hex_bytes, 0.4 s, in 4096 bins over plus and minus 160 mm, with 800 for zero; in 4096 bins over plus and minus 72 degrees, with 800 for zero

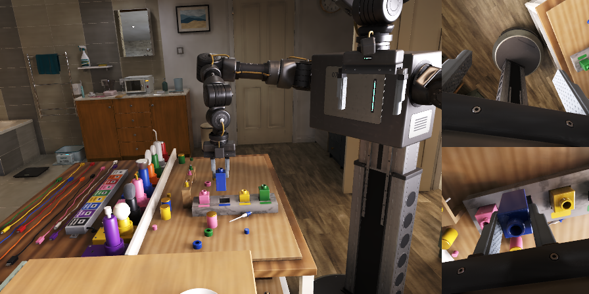R -23 443 1072, -1 100 0, 100 1 -1, 35. L 324 147 715, 0 100 0, -72 0 69, 110. Base. Camera 580, -2 30 95, 100 5 0

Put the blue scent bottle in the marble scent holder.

7218568F97FF7F97E3FFB8027FC801800800800000800800800
